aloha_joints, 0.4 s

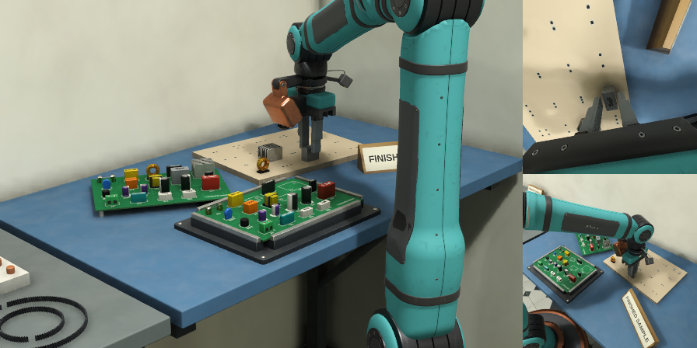R joints 33 -5 118 0 68 -110, 495 -278 46, 0 0 -100, -98 21 0, 28. Base. Camera -585 1161 601, 61 -72 -33, -77 -64 -1
[0.570, -0.095, 2.054, -0.001, 1.180, -1.927, 0.25, 0.000, 0.000, 0.000]

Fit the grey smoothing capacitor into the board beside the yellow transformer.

[0.570, -0.091, 2.062, 0.000, 1.167, -1.928, 0.25, 0.000, 0.000, 0.000]
